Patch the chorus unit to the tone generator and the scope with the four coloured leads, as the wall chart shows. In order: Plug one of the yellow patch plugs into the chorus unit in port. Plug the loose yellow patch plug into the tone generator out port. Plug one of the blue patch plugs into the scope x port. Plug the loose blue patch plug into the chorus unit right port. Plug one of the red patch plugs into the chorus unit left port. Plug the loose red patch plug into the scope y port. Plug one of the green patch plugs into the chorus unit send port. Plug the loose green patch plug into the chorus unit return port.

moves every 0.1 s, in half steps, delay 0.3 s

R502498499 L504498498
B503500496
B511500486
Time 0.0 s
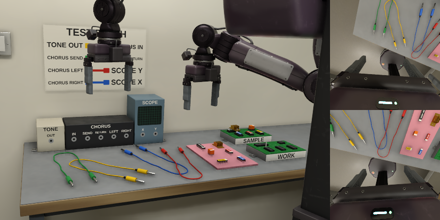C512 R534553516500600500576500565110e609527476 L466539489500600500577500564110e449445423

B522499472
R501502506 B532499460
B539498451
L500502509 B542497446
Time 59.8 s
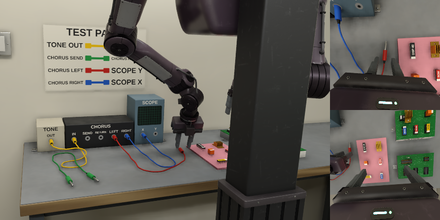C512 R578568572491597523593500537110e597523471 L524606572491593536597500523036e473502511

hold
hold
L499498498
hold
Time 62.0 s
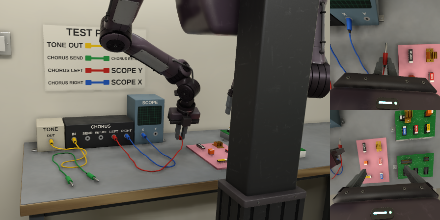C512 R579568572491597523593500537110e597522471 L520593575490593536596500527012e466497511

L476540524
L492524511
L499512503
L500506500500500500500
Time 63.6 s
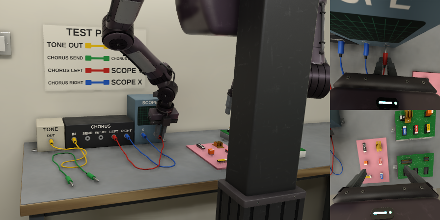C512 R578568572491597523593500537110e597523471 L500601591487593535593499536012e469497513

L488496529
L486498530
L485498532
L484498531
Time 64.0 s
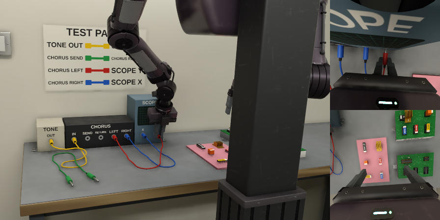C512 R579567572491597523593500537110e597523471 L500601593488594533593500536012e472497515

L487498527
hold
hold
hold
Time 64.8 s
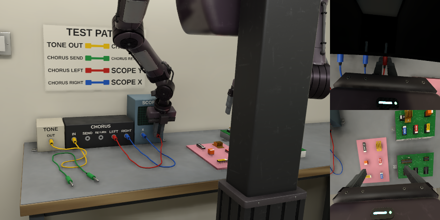C512 R578567572491597523593500537110e597523472 L499601596488594533593500536013e475496516

L499498498504500503500
hold
hold
hold
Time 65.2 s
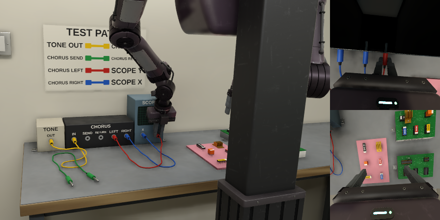C512 R578568572491597523593500537110e597522471 L499601596487593534593500537013e474495516

hold
hold
L498498496505500502500
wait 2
L498498496500500500523
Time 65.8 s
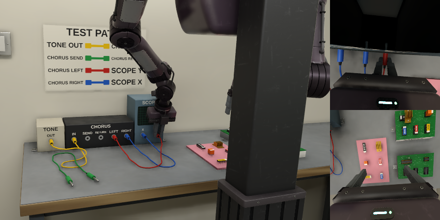C512 R578568572491597523593500537110e597522471 L499601596487593534593500537013e473496516

hold
hold
hold
hold
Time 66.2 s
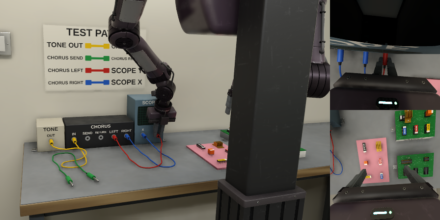C512 R579568572491597523593500537110e597522471 L499601596487593535593500536013e473496516

hold
hold
hold
hold
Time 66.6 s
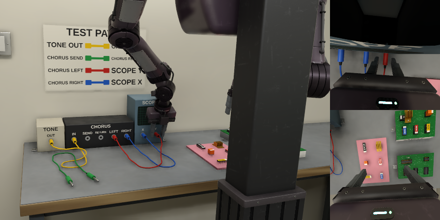C512 R578568572491597523593500537110e597522471 L498601595487593535593500537036e473496516

hold
L500494496
L501476484500506500500
L499456471500514500500
L485454454500532500500
L471466436500550500500
L463482429500562500500e405458461
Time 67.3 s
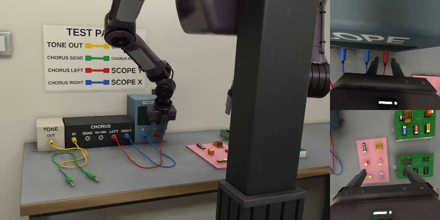C512 R579568572491597523593500537110e597522471 L499596593488593535595500532036e466494514

L463494429500566500500e420456463
L463500434500566500500
L465500437499566498500
L468498438500568500500
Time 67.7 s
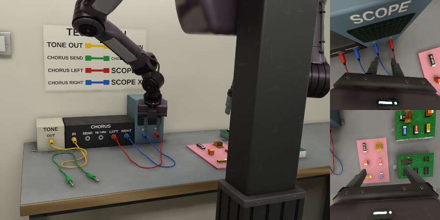C512 R578568572491597523593500537110e597522471 L491591578504593537599500489036e445485506

L468498438500568500500e465464476
L469500440500568500500e474464484
L467498441500566500500
L467498441500568500500
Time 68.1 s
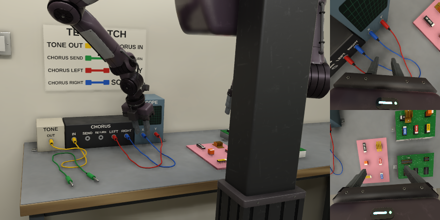C512 R578568572491597523593500537110e597523471 L485591566520593532585500447036e436479499

L467498441500568500500
L467500441500568500500e492486493
L466500439498568501500e494498488
L465498437498566501500e494500489
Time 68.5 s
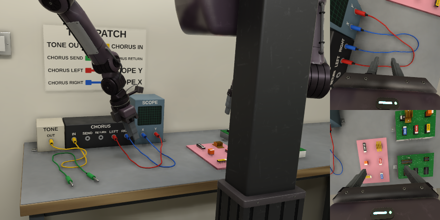C512 R578567572491597523593500537110e597523471 L476591552534593516542500409036e430471495

L465498437500568500500e497496495
L462500436501568502500e498496496
L460500437501568502500e499498498
L460498435500568500500e499502498
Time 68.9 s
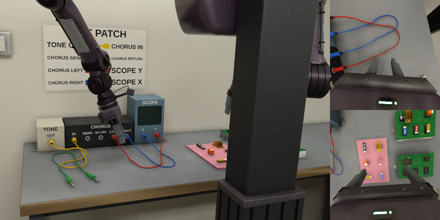C512 R578567572491597523593500537110e597523471 L468591538538593496492499400036e428470492

L456498433500566500500e497502495
L454500429500566500500e495502491
L453502427500564500500e493504483
L457510435500558500500e496508488
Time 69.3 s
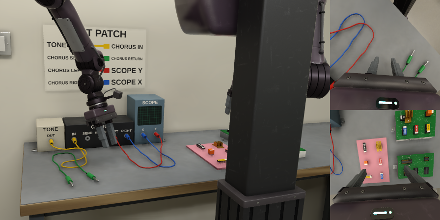C512 R578567572491597523593500537110e597522471 L459591524531593479444500417036e427469490

L462518445500548500500e501508497
L477522465498528501500
L493522486500510500500
L500516496
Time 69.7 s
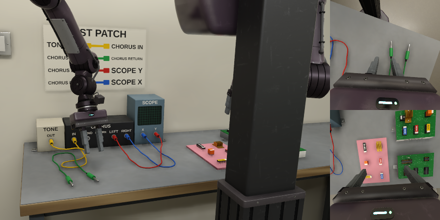C512 R578567572491597523593500537110e597522471 L449594510520593468414500448036e426470487

L504508498
L504502500501500502500
hold
hold
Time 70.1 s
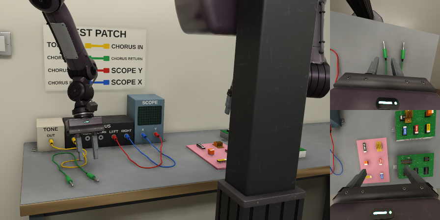C512 R578568572491597523593500537110e597522471 L447597509518593467412500452036e427472488

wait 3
L503498501
L505498502
hold
hold
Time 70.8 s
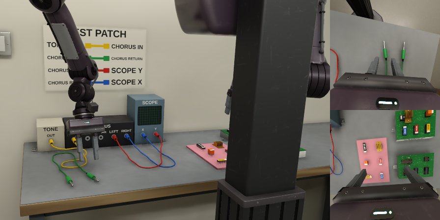C512 R578568572491597523593500537110e597522471 L447597509518593467412500452036e427472488

L501498497
L501500497500498500500
L502514490500486500500
L502530483500474500500
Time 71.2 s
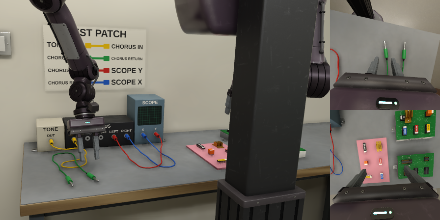C512 R578568572491597523593500537110e597522471 L448597509518593467412500452036e427473488

L505540479500472500500
L509542482500478500500
L510532488
L508518494
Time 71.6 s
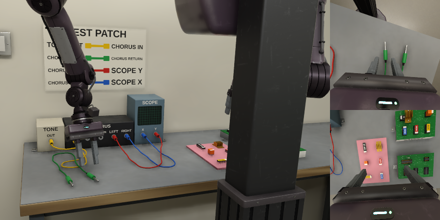C512 R578567572491597523593500537110e597522471 L448603506523593470420500439036e427477485

L505508497
L503504496
L504502498500498500500
hold
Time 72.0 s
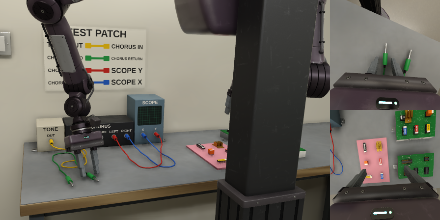C512 R578567572491597523593500537110e597522471 L449608505524593471423500436036e429480485

L502498499
hold
L502498499500500500465
hold
hold
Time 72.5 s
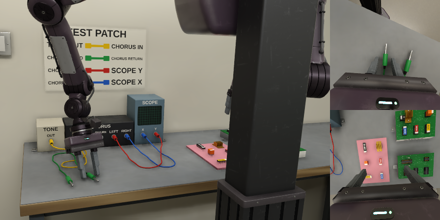C512 R578567572491597523593500537110e597522471 L449609504525592471424500435036e429480485

hold
hold
hold
hold
hold
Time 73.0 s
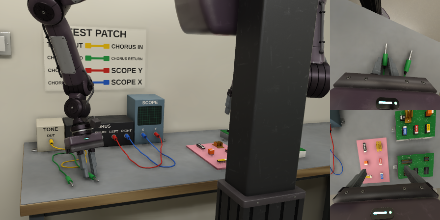C512 R578567572491597523593500537110e597522471 L449609504525592471424500435013e429481485

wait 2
L502470499
L503440501501496502500
L504430507501474502500
L503436514500450500500
L500448527499436498500
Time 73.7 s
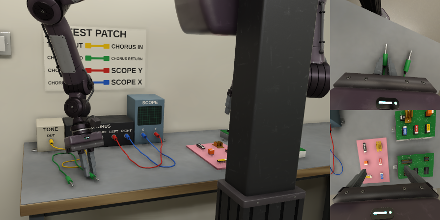C512 R578568572491597523593500537110e597522471 L449605505525593471424500435012e426476482

L500462538499432498500
L500476547500432500500e492492472
L497486551500430500500e495496478
L496492552502430499500
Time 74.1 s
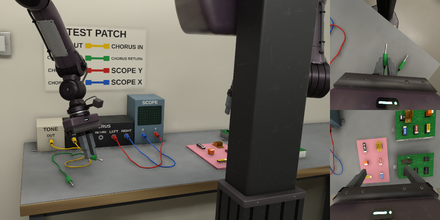C512 R578567572491597523593500537110e597522471 L449593508532593481449500414012e422471473

L495496550502430499500
L494496548500430500500
L493496547500430500500
L494496548501432502500
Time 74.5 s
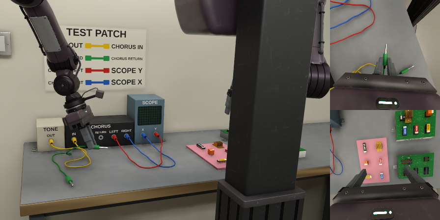C512 R578568572491597523593500537110e597523471 L448590521538593502506500400012e420471466

L492498549501432502500
L491498548500430500500
L490496546502430499500e503508501
L490496546502430499500
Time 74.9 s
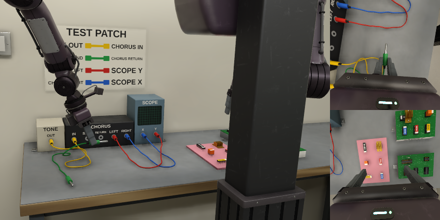C512 R578567572491597523593500537110e597523471 L446589530533593519549500413012e421473463

L488496547500430500500
L488500547500430500500
L489502548501432502500
L487512548500432500500
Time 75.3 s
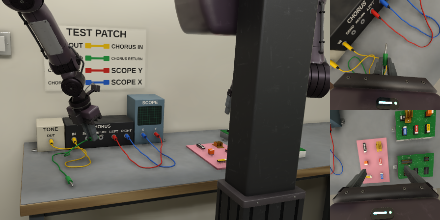C512 R578567572491597523593500537110e597522471 L444589541519592533587500450012e421475462

L486520546500432500500
L486530539500440500500e525536548
L489536531500452500500
L491530523501472502500
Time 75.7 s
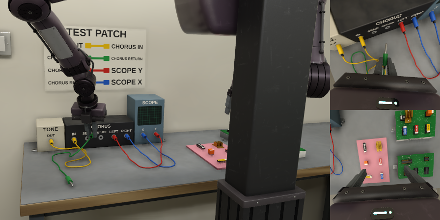C512 R578567572491597523593500537110e597522471 L440591553497593538600500507012e425483469

L497522511
L498512505
L500506500500500500500
L502502499
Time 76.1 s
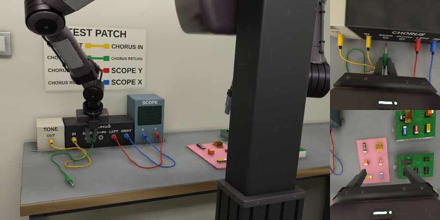C512 R578568572491597523593500537110e597522471 L437599559486592535593500536012e430489476

hold
hold
hold
L499498507
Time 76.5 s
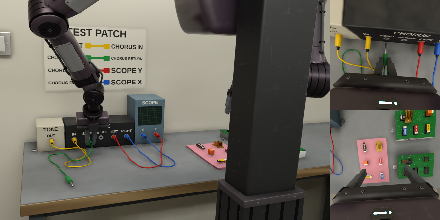C512 R578567572491597523593500537110e597522471 L437600560486592535593500536012e430489476

L494498514
L493498517
L493498517
L494498519
L494496519500500500500
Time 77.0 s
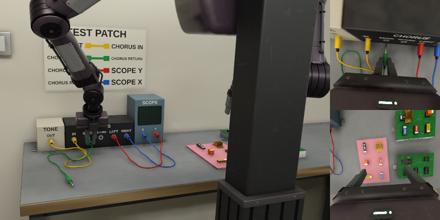C512 R578567572491597523593500537110e597522471 L436600562486592535593500536012e431490478

L495496521
L494496523
L492496524
L492496527
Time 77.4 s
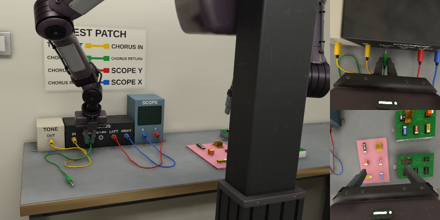C512 R578567572491597523593500537110e597522471 L434601566486593535593500536012e433491482

L491496530
L491496530
L493496522
L494496519
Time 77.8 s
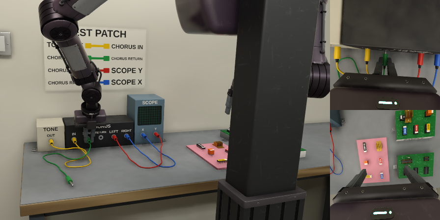C512 R578567571491597523593500537110e597522471 L433600569487593534593500536012e435491485

hold
hold
hold
L500496509
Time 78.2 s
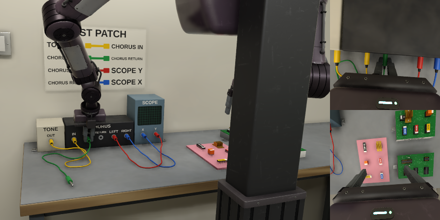C512 R578567572491597523593500537110e597522472 L433601570487593533593501536012e436492486

L503496501
L504496498
hold
hold
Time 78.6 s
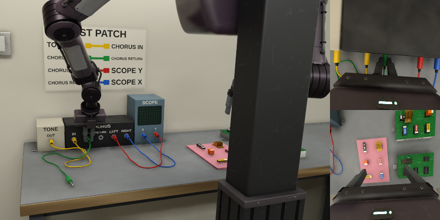C512 R578568572491597523593500537110e597522472 L433601570486593534593501536012e435492486

L504496500502500499524
hold
hold
L504496498
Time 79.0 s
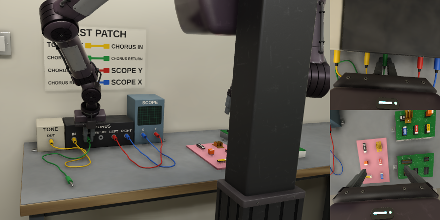C512 R578567572491597523593500537110e597522471 L433601570486593535593500536012e435492484

hold
hold
hold
hold
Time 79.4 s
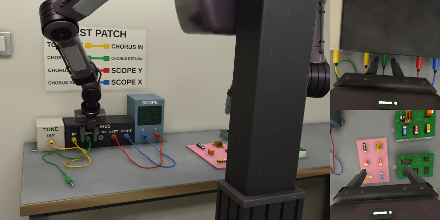C512 R578567572491597523593500537110e597522471 L433600570487593535593500536036e434491484

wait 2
L503494496
L504476487500508500500e484482490
L507458474501518502500e468468474
L508458460501538502500e463462459
L511468447500558500500e465462455
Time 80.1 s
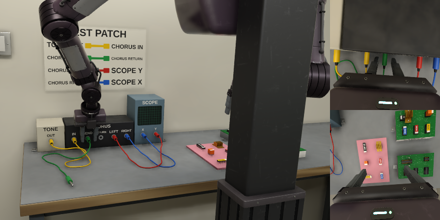C512 R578568572491597523593500537110e597522471 L433599570487593535593500536036e433490483

L509480443500568500500e473466458
L506492443500570500500e481470467
L505496445500570500500
L506496447500572500500
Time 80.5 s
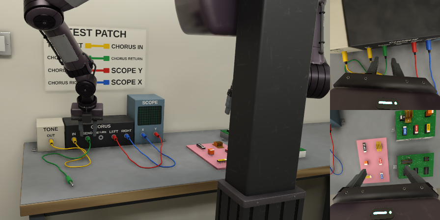C512 R578567572491597523593500537110e597523471 L435592560499592538600500503036e425481473

L506498447500572500500
L504500446500572500500
L504500446501572502500
L504498448501572502500
